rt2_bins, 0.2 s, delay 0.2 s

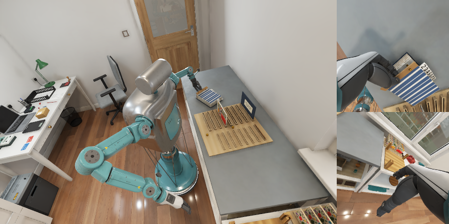R 323 -467 163, 0 0 -100, 100 0 0, 96, tips 15 -12 123, 21 106 124, 4 106 125. L 163 607 73, 77 -54 -34, 29 -17 94, 7, tips 15 -35 124, 21 -56 126, 4 -57 125. Base. Camera 549 -661 1076, -40 61 -68, 91 37 -20

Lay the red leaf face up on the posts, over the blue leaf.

0 128 128 128 128 128 128 0 128 128 128 128 128 128 128 128 128 117 135 132 128 128 128 222 128 128 128 128 128 128 128 128 128 128 128 128
